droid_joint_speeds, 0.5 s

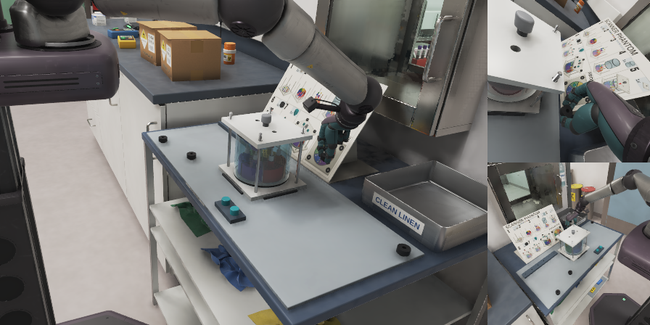R joints 42 91 53 57 -20 48 -89, 650 -57 885, 1 5 -100, 36 93 5, 20, tips 15 29 124, 24 64 125, 7 64 125, -9 40 58, -21 41 53. Torso joints 855. Base. Camera 48 -814 1317, 39 81 -44, 91 -41 6

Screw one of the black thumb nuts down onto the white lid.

[0.17, -0.39, 0.11, 0.41, -0.01, 0.41, -0.20, 0.95, 0.000, 0.000, 0.000, 0.000, 0.000, 0.000, 0.000, 0.000, 0.000, -0.002, 0.002, -0.001, 0.000, 0.002, -0.002, -0.001, 0.000, 0.000, 0.000]
